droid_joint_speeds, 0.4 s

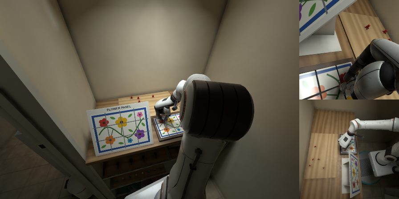R joints 35 5 118 18 63 -108, 480 -175 911, -12 -6 -99, 81 58 -14, 0, tips 22 53 177, 23 79 178, 9 64 89, -15 61 79, -31 60 72. Torso joints 438. Base. Camera 20 122 1517, 72 -30 -62, -39 -92 0

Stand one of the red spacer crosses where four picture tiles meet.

[0.00, 0.01, 0.01, 0.01, -0.02, -0.01, 1.00, 0.000, 0.000, 0.000, 0.000, 0.000, 0.000, 0.000, 0.000, 0.000, 0.000, 0.000, 0.000, 0.000, 0.000, 0.000, 0.000, 0.000, 0.000, 0.000]
